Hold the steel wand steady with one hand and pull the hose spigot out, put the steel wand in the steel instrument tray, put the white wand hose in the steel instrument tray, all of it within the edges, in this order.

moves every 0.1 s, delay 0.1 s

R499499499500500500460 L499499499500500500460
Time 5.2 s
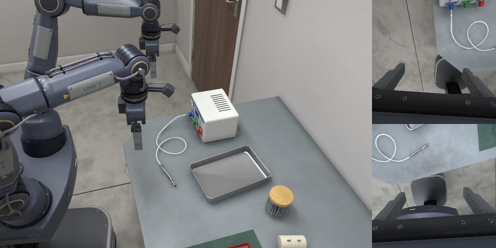C543 R471665416500600500510500401110e407608371 L473677516500600500510500401110e395612511

R500502500500497500460 L502503498500499499460
R502507501500493500460 L506510497500499499460
R505515503500485500460 L512520495501498498500
R509522504500477500460 L519530492501496496460
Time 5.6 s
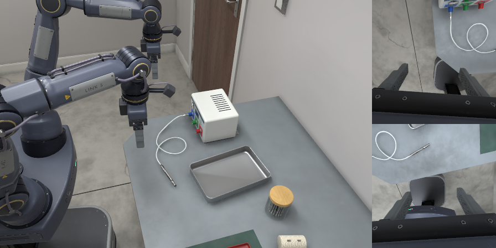C543 R472669417500600500522500403072e409608371 L476681515502600501512500401083e397613511

R510527504500472500469 L524537489501495495460
R511530505500470500500 L527541488501494494464
R511530506500470499500 L528540488501494494500
R511530506500469499500 L527541488501494494500
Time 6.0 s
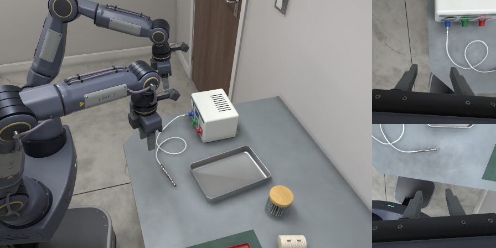C543 R477681419500600499561500421041e416611373 L488699510509600503521501402047e407617510

R512530505501468500500 L526540489501495495500
R512531505501468500500 L526539489501496495500
R512530505500469500500 L521531491501496496500
R511530506500468499500 L514522493500497497500
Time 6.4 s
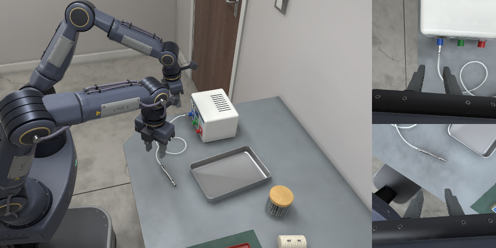C543 R483695422499600500591501458041e424615375 L499715506515599505527501404034e419623507

R511530506500468499500 L508511496
R511530506500469500500
R512530506500469500500 L500500500500500499500
R512530506500468499500 L499499500
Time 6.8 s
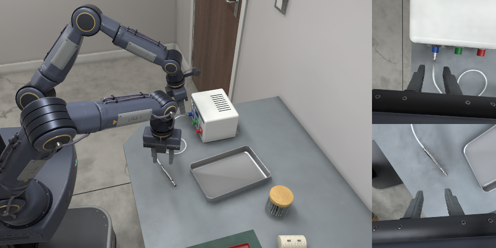C543 R489710425500600500599501510041e434621377 L501718505517599505528500404034e421625507

R511529505500470499500
R511528505501471500500
R509522505501476500500
R506516502500484499500
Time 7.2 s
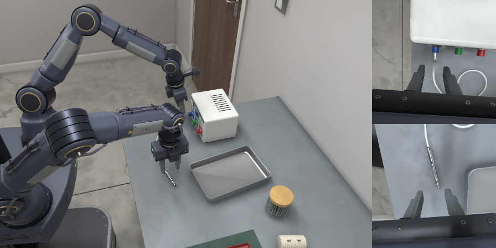C543 R493720427500600500589500545041e442629378 L501718505517599505528500404034e421625507

R502508501500491499500
R500502500
hold
hold
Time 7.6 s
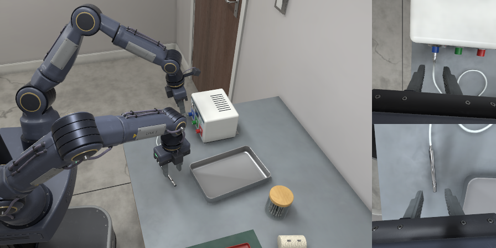C543 R494723428500600500585500552041e443630378 L501718505517599505528500404034e421625507

hold
hold
hold
R498499499 L498498499
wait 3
R499506501500500500494 L503504501
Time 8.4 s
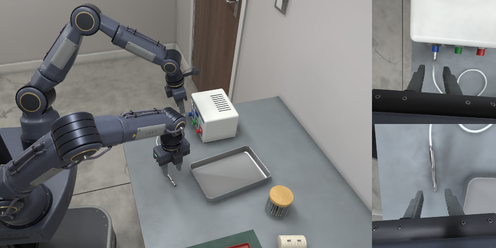C543 R494722428500600500585500552041e443630378 L500718505517599505528500404034e421624507

R498513502 L507508501
R498521502 L510513502
R498525502 L511517503
R498523502 L508517502
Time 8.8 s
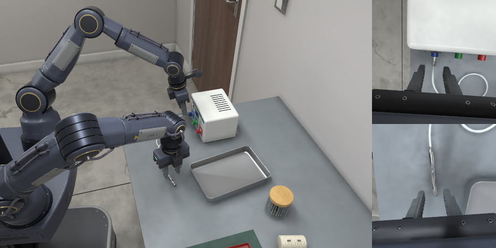C543 R493729428500600500585500552035e446633380 L504722506516599505528500404034e426629507

R499518501 L504513501
R499512500 L501508500
R499507500 L499505500
R499503500
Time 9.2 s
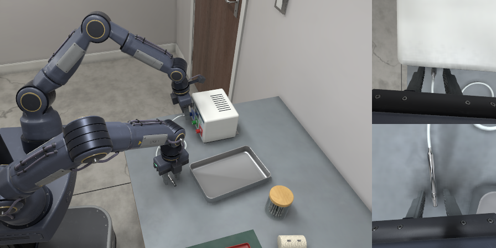C543 R493737429500600500585500552035e448636381 L506728506516599505528500404034e428631507

L499500500
hold
R499499499500500500466 L499499499500501500466
hold
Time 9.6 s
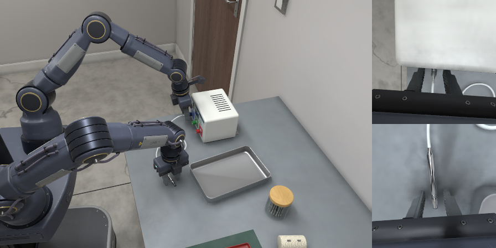C543 R493737429500600500585500552035e448636381 L506728506517599505528500404034e428631507

hold
R499499500
hold
hold
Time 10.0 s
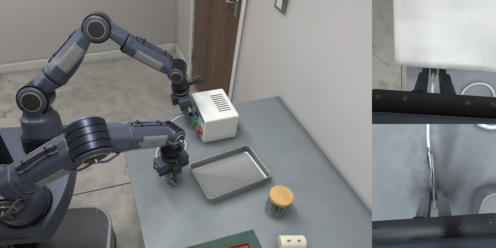C543 R493737429500600500585500552011e448636381 L506728506516599504527500404010e428631507

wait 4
L498499499
L495499498
L491499497
L485499496
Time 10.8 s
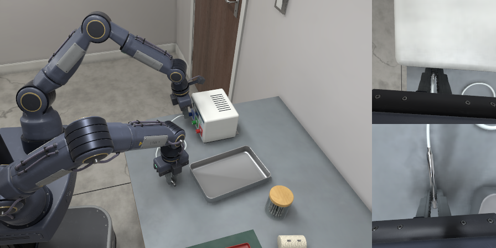C543 R493737429500600500585500552011e448636381 L506728506517598505528500404010e427630507

L483499495500500501500
L485499495
L490499497
L493500498
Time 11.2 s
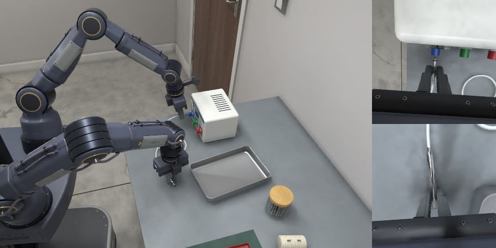C543 R493737429500600500585500552011e448636381 L500728504517598505527500404010e424627507

hold
hold
hold
R499495498 L499491498500501500500
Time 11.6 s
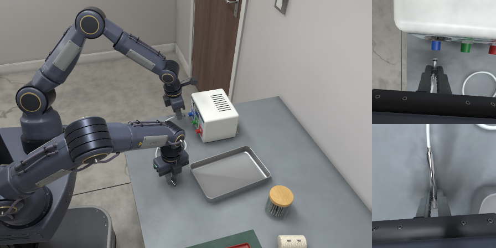C543 R493737429500600500585500552011e448636381 L499728504517598505528500404010e424627507

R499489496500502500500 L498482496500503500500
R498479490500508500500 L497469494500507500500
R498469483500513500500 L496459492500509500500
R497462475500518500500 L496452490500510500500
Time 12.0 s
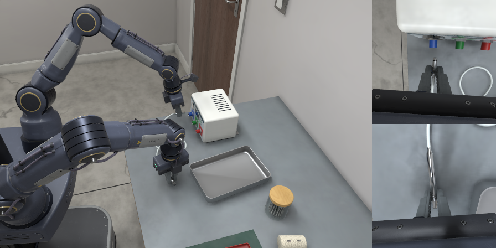C543 R493731426500600500589500545011e444631378 L498719503517599504521500402010e418623507

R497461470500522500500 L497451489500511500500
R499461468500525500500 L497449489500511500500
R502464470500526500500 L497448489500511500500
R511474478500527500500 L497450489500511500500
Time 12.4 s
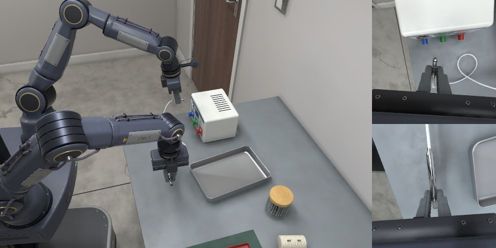C543 R493715414501600500599499513011e434623371 L497698498518598501505500400010e411618507

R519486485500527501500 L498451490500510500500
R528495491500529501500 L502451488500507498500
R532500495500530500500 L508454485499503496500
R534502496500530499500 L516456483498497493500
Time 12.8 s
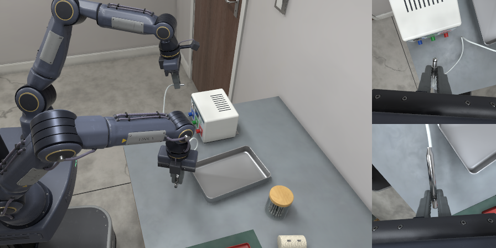C543 R503710408499600500596501471011e439626374 L498677493520598498493500400010e409616505

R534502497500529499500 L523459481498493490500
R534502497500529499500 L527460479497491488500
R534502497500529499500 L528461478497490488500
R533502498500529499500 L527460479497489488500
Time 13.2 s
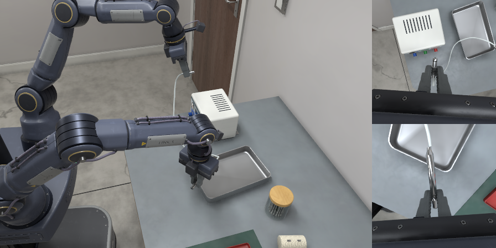C543 R518711407500600500574500433011e447635380 L508659485534594498503497400010e413616499

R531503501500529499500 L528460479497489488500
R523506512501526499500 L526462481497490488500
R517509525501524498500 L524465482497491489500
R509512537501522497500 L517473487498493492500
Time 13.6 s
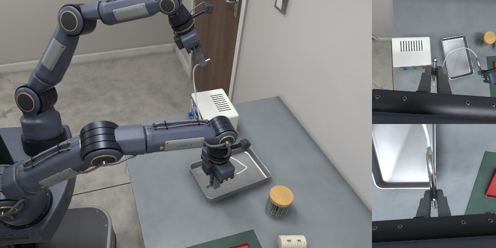C543 R530713410500600501540500409011e455648389 L521642476549587500517491402010e420620489

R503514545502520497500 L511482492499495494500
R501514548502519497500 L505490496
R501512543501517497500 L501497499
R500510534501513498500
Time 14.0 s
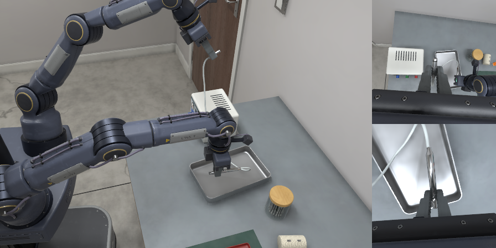C543 R532719429505600502511501401011e456655401 L525636473555583502522488403010e424622485

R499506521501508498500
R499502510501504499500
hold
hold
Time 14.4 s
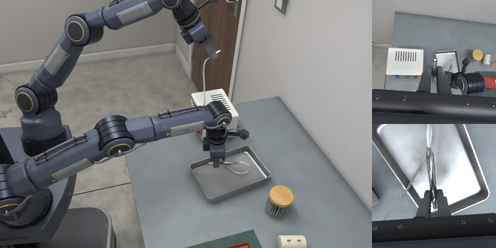C543 R532722437506600502501502400011e456657405 L525636473555583502522488403010e424622485

hold
hold
hold
hold
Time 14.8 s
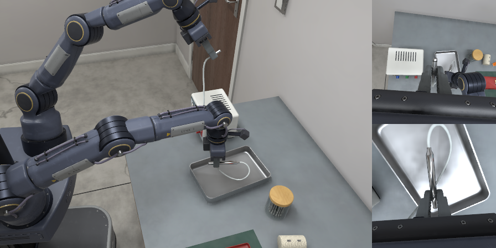C543 R532722437506600502501502400011e456657405 L525636473555583502522488403010e424622485

hold
hold
hold
L496506497500500502500
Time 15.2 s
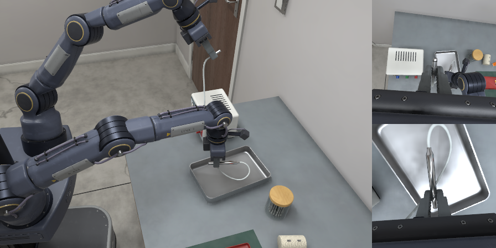C543 R532722437506600502501502400011e456657405 L525636473555583502522488403010e424622485

L494515494501501506500
L491527489501503511500
L488537485501504514500
L482537484502504515500
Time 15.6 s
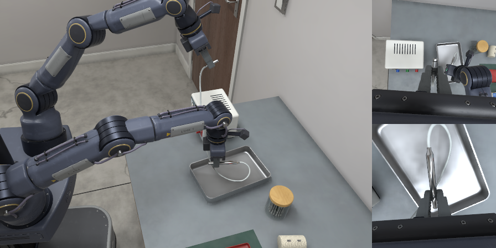C543 R532722437506600502501502400011e456657405 L522649468540592501520493402010e426624483

R498499500 L474533482502505514500
L464520481502505511500
L455509481501505508500
L450504481501505507500e473481512
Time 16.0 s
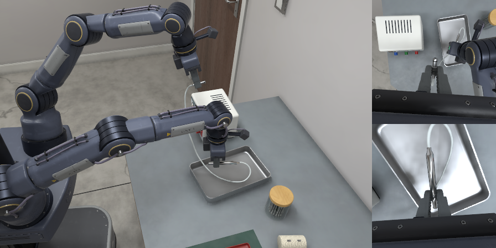C543 R532722437506600502501502400011e456657405 L508657461527596501514498401010e420619485

L449502481501505506500
L449501480501505506500
L452500481501505505500
L465500487501504504500
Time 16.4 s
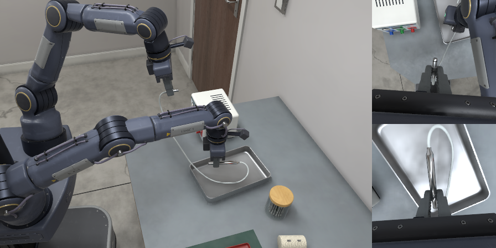C543 R532722437506600502501502400011e456657405 L487658452520598501507500400010e408612489

L476500491500502503500
L488500495
L495499498
hold
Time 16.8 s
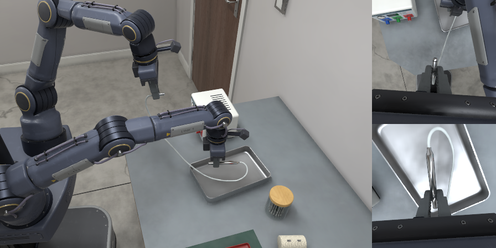C543 R532722437506600502501502400011e456657405 L481658450517598501505500400010e405610490

L499499500
hold
hold
hold
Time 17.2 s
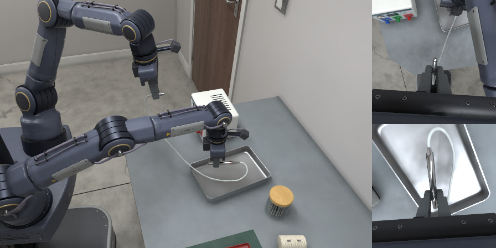C543 R532722437506600502501502400011e456657405 L481658450517598501505500400010e405610490

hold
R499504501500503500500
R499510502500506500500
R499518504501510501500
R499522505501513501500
